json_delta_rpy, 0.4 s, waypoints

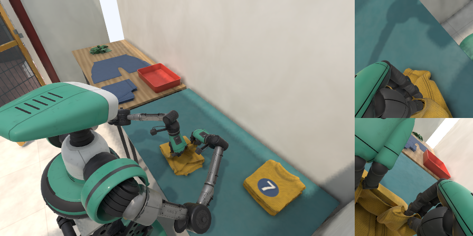R 527 -87 912, 6 35 -94, 18 92 35, 0, tips 13 46 122, 22 54 126, 3 55 125, -12 48 121, -28 50 109. L 394 -59 914, 5 34 -94, 15 93 34, 0, tips 15 -41 125, 21 -54 126, 5 -48 123, -13 -47 121, -28 -49 110. Base. Camera -8 -547 1717, 50 56 -66, 73 -68 -2

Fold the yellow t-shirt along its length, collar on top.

{"right": {"position": {"x": -5.8, "y": -23.9, "z": -36.7}, "rotation": {"roll": 6.1, "pitch": -1.1, "yaw": -0.1}, "thumb": {"thumb_x": 6.2, "thumb_y": 27.2, "thumb_z": -15.3}, "index": {"index_x": -2.9, "index_y": -21.1, "index_z": -10.2}, "middle": {"middle_x": 1.4, "middle_y": -9.4, "middle_z": -4.6}, "ring": {"ring_x": 0.0, "ring_y": 0.3, "ring_z": 0.4}}, "left": {"position": {"x": -6.0, "y": -24.4, "z": -36.6}, "rotation": {"roll": 6.3, "pitch": -1.0, "yaw": 0.1}, "thumb": {"thumb_x": 4.6, "thumb_y": -37.5, "thumb_z": -20.5}, "index": {"index_x": -1.6, "index_y": 22.6, "index_z": -10.6}, "middle": {"middle_x": 0.3, "middle_y": 6.6, "middle_z": -3.7}, "ring": {"ring_x": 0.0, "ring_y": -0.7, "ring_z": 0.0}, "little": {"little_x": 0.1, "little_y": -0.8, "little_z": 0.0}}, "base": {"forward": 0.0, "left": -0.1, "turn_left": 0.0}}
